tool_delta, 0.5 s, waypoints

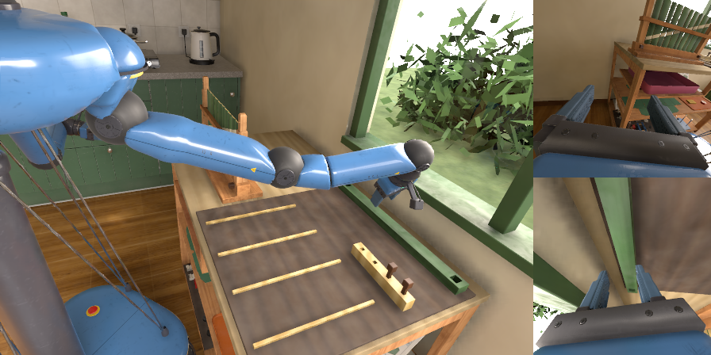R 387 501 755, 4 88 47, -89 24 -38, 48. L -646 587 1278, 98 14 11, 11 0 -99, 94. Base. Camera 589, 4 52 86, 100 -7 0

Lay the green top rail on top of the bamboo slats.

R503503507 L492500500 B500500500
